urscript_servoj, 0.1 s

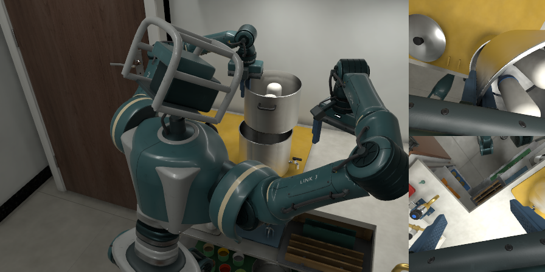R joints -9 132 39 114 -43 92 -137, 328 -257 352, 0 0 -100, 0 100 0, 110. L joints 110 39 -86 95 -73 105 89, 455 174 294, 2 1 -100, 50 -87 0, 4. Torso joints 331. Base. Camera -426 -634 951, 53 63 -57, 74 -67 -4
servoj([-0.1616, 2.2962, 0.6726, 1.9961, -0.7447, 1.6045, -2.3859]) # right
rq_move(0) # right
servoj([1.9278, 0.6826, -1.4928, 1.6588, -1.2803, 1.8399, 1.5482]) # left
rq_move(245) # left
set_torso([0.331])
set_base([0.000, 0.000, 0.0000])

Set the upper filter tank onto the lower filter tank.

servoj([-0.1593, 2.2954, 0.6730, 1.9987, -0.7442, 1.6044, -2.3844]) # right
servoj([1.9211, 0.6774, -1.4656, 1.6817, -1.2800, 1.8174, 1.5122]) # left
rq_move(255) # left
set_base([0.000, 0.000, -0.0002])
